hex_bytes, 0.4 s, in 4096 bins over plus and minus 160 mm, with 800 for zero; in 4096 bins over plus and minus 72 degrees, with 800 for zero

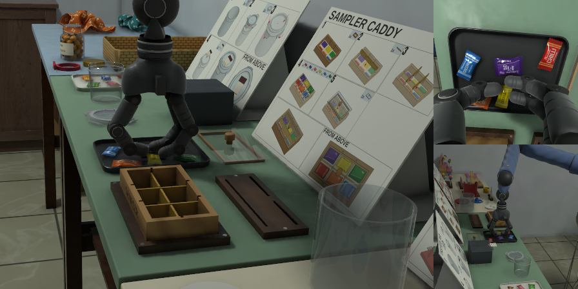R -93 381 1035, 0 100 0, 94 0 34, 9, tips 0 -19 159, 15 7 159, -15 17 161. Camera 390, 2 32 95, 100 -6 0

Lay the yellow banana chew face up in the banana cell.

7F180177E8047FC7DCFFF8008118028007F37FF8007F4800
